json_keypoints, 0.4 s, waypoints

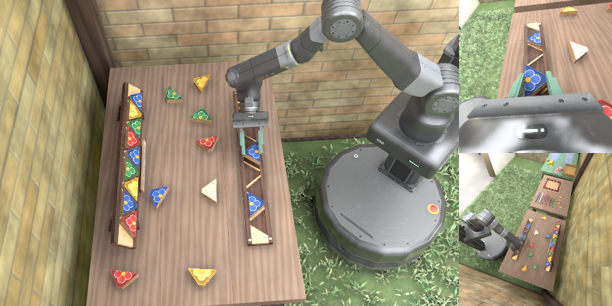R 527 -338 61, 58 61 -54, 73 -69 0, 43. Base. Camera 1147 149 1264, -39 -37 -84, -68 73 0
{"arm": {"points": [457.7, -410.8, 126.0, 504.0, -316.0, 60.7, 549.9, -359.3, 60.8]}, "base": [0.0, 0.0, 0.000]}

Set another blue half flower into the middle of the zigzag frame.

{"arm": {"points": [459.0, -410.5, 118.0, 508.9, -319.2, 52.6, 547.5, -355.7, 52.7]}}
